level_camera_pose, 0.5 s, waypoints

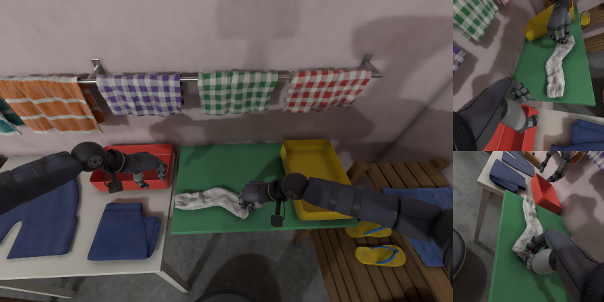R 82 675 308, 0 100 -1, -91 0 41, 0, tips 16 45 121, 21 60 125, 4 58 124, -13 55 122, -28 57 109. L -240 586 361, 0 100 0, -79 0 -61, 38, tips 15 -21 124, 21 -74 125, 4 -73 125, -13 -74 121, -28 -75 109. Base. Head 0 50. Camera 1528, 0 77 64, 100 0 0
R521669327500600499409500541000t500500500i500500500m500500500r500500500l500500500 L440646340500600500421500439038t500500500i500500500m500500500r500500500l500500500 B500500500 E500500

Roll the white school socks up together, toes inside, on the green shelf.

R518666328524597489412526540000t502518491i499487495m500494498l500499500 E501500
